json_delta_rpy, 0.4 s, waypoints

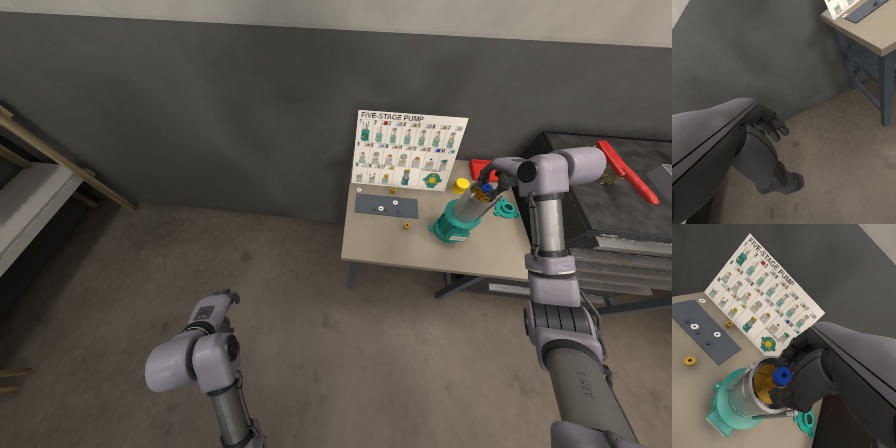R 581 -520 1037, -1 -2 -100, 100 -3 -1, 30, tips 15 24 124, 22 69 125, 5 68 125, -11 41 63, -27 38 58. L 346 262 915, -1 5 -100, -100 2 1, 59, tips 15 -10 125, 24 -84 126, 5 -84 125, -14 -85 122, -36 -84 109. Base. Camera 225 -9 1574, 48 -7 -87, -14 -99 0

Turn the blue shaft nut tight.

{"right": {"position": {"x": -0.5, "y": -1.2, "z": 2.3}, "rotation": {"roll": 0.9, "pitch": -0.4, "yaw": 49.8}, "grip": 0.26, "thumb": {"thumb_x": 0.0, "thumb_y": 3.1, "thumb_z": 0.0}, "index": {"index_x": 0.0, "index_y": -4.0, "index_z": 0.0}, "middle": {"middle_x": 0.0, "middle_y": -2.3, "middle_z": 0.0}, "ring": {"ring_x": -0.1, "ring_y": -0.5, "ring_z": 3.0}, "little": {"little_x": 0.0, "little_y": 0.1, "little_z": 1.4}}, "left": {"position": {"x": 0.6, "y": 0.0, "z": 0.1}, "rotation": {"roll": 0.1, "pitch": 0.0, "yaw": 0.0}, "thumb": {"thumb_x": 0.1, "thumb_y": 0.3, "thumb_z": 0.0}, "index": {"index_x": -0.3, "index_y": -0.2, "index_z": 0.0}, "middle": {"middle_x": 0.0, "middle_y": -0.1, "middle_z": 0.0}, "ring": {"ring_x": -0.3, "ring_y": 0.2, "ring_z": 0.0}, "little": {"little_x": 0.3, "little_y": -0.1, "little_z": 0.0}}}
